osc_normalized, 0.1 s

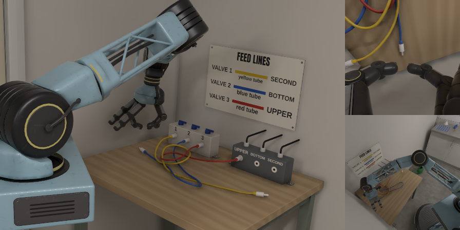R 518 677 97, -9 5 -99, -99 -9 9, 17, tips 0 -21 157, 30 123 158, 0 19 160, -30 125 157. Base. Camera 12 -928 629, 35 90 -27, 94 -34 6

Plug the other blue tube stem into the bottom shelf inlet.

[-0.008, 0.004, -0.003, -0.010, -0.006, 0.007, 0.77, 0.000, 0.000, 0.000, 0.000, 0.000, 0.000, 0.000, 0.000, 0.000, 0.000, 0.000, 0.000, 0.000, 0.000, 0.000]
